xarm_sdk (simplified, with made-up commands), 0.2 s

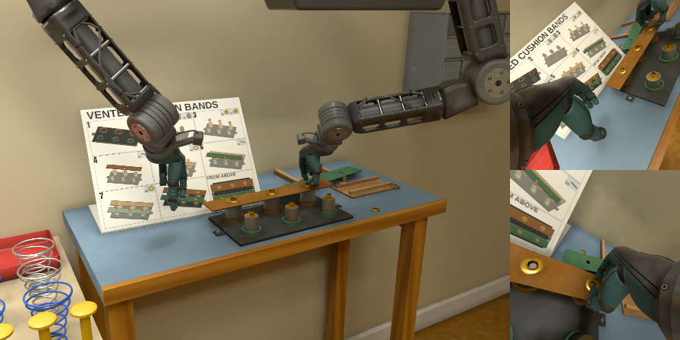R 225 -39 60, 4 -1 -100, 100 -8 4, 10, tips 17 29 107, 18 64 108, 6 43 74, -10 40 66. L 112 332 110, -1 -1 -100, -94 34 0, 51, tips 15 -14 125, 24 -80 125, 7 -80 125, -10 -40 66. Base. Camera -888 511 500, 89 -32 -31, -34 -94 0
right.set_servo_cartesian([225.2, -39.4, 59.8, 177.6, 0.3, 85.4])
right.set_gripper_position(87)
right.move_thumb(17.0, 28.8, 106.5)
right.move_index(17.6, 63.7, 108.2)
right.move_middle(6.4, 43.4, 74.1)
right.move_ring(-10.1, 40.2, 66.2)
left.set_servo_cartesian([111.6, 332.0, 109.9, 179.9, -0.7, -109.8])
left.set_gripper_position(453)
left.move_thumb(14.7, -13.7, 124.5)
left.move_index(23.6, -79.9, 125.5)
left.move_middle(6.6, -79.9, 125.2)
left.move_ring(-9.9, -40.1, 66.0)
base.move(0.0, 0.0, 0.0)

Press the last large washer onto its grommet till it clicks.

right.set_servo_cartesian([225.3, -39.3, 59.4, 177.6, 0.3, 85.4])
right.set_gripper_position(68)
right.move_thumb(17.5, 30.0, 106.0)
right.move_index(18.0, 61.5, 107.1)
right.move_middle(6.3, 43.4, 74.2)
right.move_ring(-10.1, 40.2, 65.7)
left.set_gripper_position(451)
left.move_thumb(14.8, -13.2, 124.5)
left.move_index(23.6, -79.7, 125.5)
left.move_middle(6.6, -80.1, 125.2)
left.move_ring(-9.9, -40.1, 65.4)
